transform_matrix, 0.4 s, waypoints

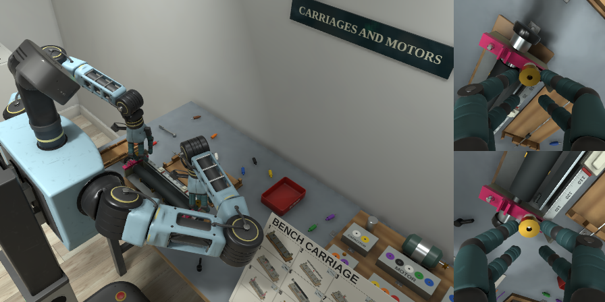R 370 -174 112, 5 -8 -100, 83 55 0, 24, tips 19 -20 131, 19 21 131, -19 20 131, -19 -19 131. L 370 143 112, 5 -7 -100, 83 55 1, 24, tips 19 20 131, 19 -20 131, -19 -20 131, -19 20 131. Base. Camera -158 -775 1039, 54 52 -66, 71 -71 3
right matrix: -0.550 0.834 0.047 0.370 0.830 0.552 -0.080 -0.174 -0.093 -0.005 -0.996 0.112; gripper: 0.024; thumb: 0.019 -0.020 0.131; index: 0.019 0.021 0.131; middle: -0.019 0.020 0.131; ring: -0.019 -0.019 0.131
left matrix: -0.552 0.832 0.052 0.370 0.829 0.554 -0.068 0.143 -0.085 0.006 -0.996 0.112; gripper: 0.024; thumb: 0.019 0.020 0.131; index: 0.019 -0.020 0.131; middle: -0.019 -0.020 0.131; ring: -0.019 0.020 0.131
base: 0.000 0.000 0.000

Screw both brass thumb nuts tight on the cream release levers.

right matrix: -0.019 1.000 0.000 0.360 0.995 0.019 -0.094 -0.177 -0.094 -0.002 -0.996 0.112; gripper: 0.005; thumb: 0.019 -0.007 0.127; index: 0.019 0.003 0.124; middle: -0.019 0.003 0.125; ring: -0.019 -0.001 0.124
left matrix: -0.020 1.000 0.007 0.359 0.996 0.021 -0.084 0.140 -0.084 0.005 -0.996 0.112; gripper: 0.004; thumb: 0.019 0.004 0.125; index: 0.019 0.004 0.121; middle: -0.019 0.003 0.121; ring: -0.019 -0.004 0.121
